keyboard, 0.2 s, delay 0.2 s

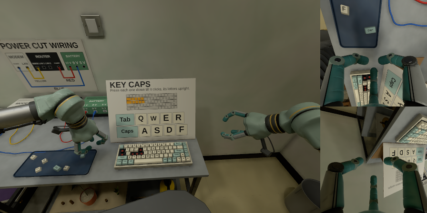R 284 402 382, -44 71 55, -84 -54 2, 56, tips 0 -36 147, 31 18 147, -31 18 146. L -279 461 346, -2 99 15, -59 -14 80, 25, tips 0 20 133, 18 -11 132, -18 -10 133. Base. Camera 533, 0 60 80, 100 0 0

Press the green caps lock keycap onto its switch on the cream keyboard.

R> x1 L> a9 f4 k1 e2 x1
